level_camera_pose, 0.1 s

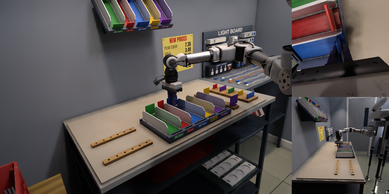R 106 408 952, 0 100 0, -55 0 84, 18. Base. Camera 484, -3 36 93, 100 9 0
R526602488500600500445500584018 B500500500

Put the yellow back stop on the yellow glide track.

R526598488500600501445500584018
